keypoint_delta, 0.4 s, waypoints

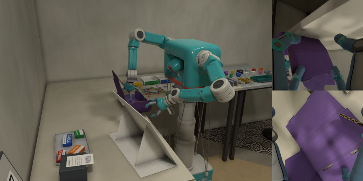R -72 669 1783, -16 88 45, 25 48 -84, 126, tips 0 -86 115, 87 0 114, 0 81 117, -95 0 110. L 94 638 1412, -69 60 41, 0 56 -83, 78, tips 0 46 123, 46 0 123, 0 -45 123, -46 0 123. Base. Camera 1538, 0 34 94, 100 1 0

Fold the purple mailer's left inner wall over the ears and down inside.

R500509498502495505504501509t500500500i498500501m500506497r508500506 L447466512535522530585530539t500500500i500500500m500497500r500500500 B500500500
